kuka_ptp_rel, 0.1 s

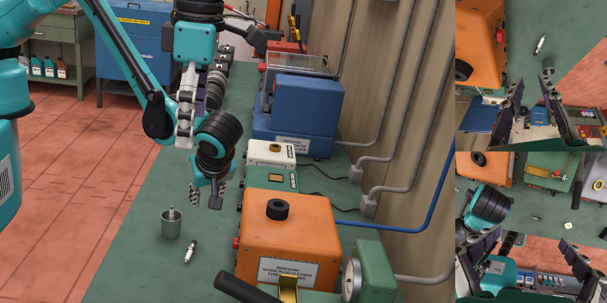R joints 2 19 104 0 90 -2, 563 -195 435, 0 0 -100, 0 -100 0, 116. L joints -26 58 135 -28 109 -42, 574 37 179, -10 54 -84, -91 -40 -15, 34. Torso joints 372. Camera 641 -794 693, -3 90 -43, 99 8 10

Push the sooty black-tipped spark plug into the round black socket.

L: PTP_REL {A1 -1.22, A2 0.98, A3 1.11, A4 -1.85, A5 0.17, A6 -3.02}
